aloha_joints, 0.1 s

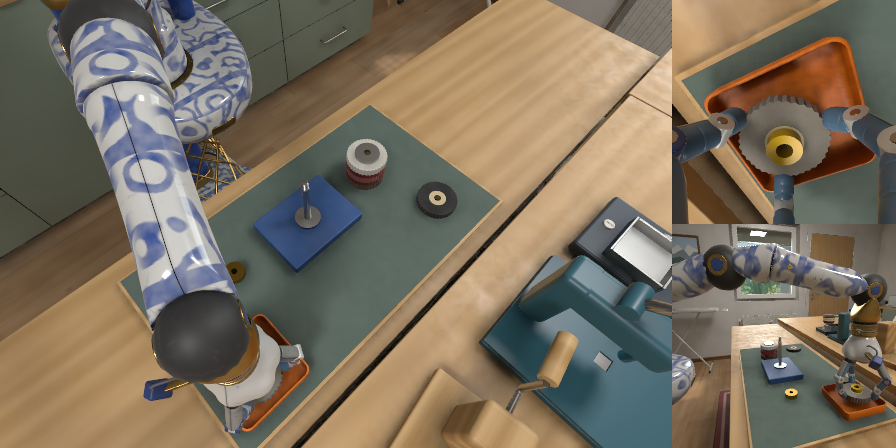R joints 19 66 -2 39 2 74 -146, 669 -216 850, 0 0 -100, -58 81 0, 67, tips 0 -41 146, 36 21 146, -36 21 146. Torso joints 490. Base. Camera 786 -190 1411, -33 35 -88, 69 72 2
[0.328, 1.160, -0.040, 0.678, 0.037, 1.299, -2.547, 0.47, 0.000, -0.041, 0.146, 0.036, 0.021, 0.146, -0.036, 0.021, 0.146, 0.490, 0.000, 0.000, 0.000]

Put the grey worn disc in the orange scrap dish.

[0.330, 1.172, -0.038, 0.701, 0.036, 1.262, -2.548, 0.37, 0.000, -0.024, 0.141, 0.014, 0.007, 0.139, -0.014, 0.008, 0.139, 0.490, 0.000, 0.000, 0.000]
